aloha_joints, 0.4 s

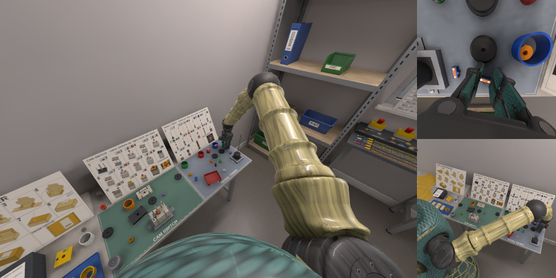R joints 106 22 4 71 -18 -36 82, 844 -459 27, -1 -1 -100, 100 5 -1, 23. Torso joints 741. Base. Camera 128 -31 837, 70 -27 -66, -36 -93 0
[1.857, 0.383, 0.066, 1.245, -0.308, -0.625, 1.426, 0.21, 0.741, 0.000, 0.000, 0.000]

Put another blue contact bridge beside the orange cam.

[1.887, 0.381, 0.055, 1.268, -0.307, -0.626, 1.428, 0.13, 0.741, 0.000, 0.000, 0.000]
